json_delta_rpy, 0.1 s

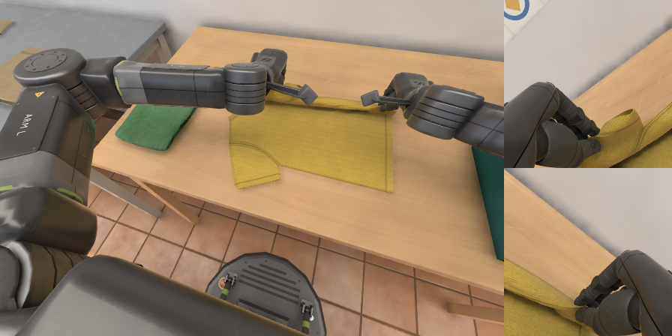R 633 -163 44, 37 0 -93, 93 0 37, 0, tips 14 39 125, 22 51 126, 5 50 125, -13 47 121, -28 49 109. L 587 116 90, 46 0 -89, -89 1 -46, 0, tips 14 -40 125, 22 -52 126, 4 -50 125, -12 -47 122, -28 -49 110. Base. Head 18 51. Camera 152 24 435, 45 20 -87, 31 -95 -6

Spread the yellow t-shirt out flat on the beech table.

{"right": {"position": {"x": -2.1, "y": 0.1, "z": -1.7}, "rotation": {"roll": 0.0, "pitch": -0.6, "yaw": 0.1}}, "left": {"position": {"x": -5.9, "y": 0.1, "z": -6.3}, "rotation": {"roll": 0.1, "pitch": -1.1, "yaw": 0.0}}}
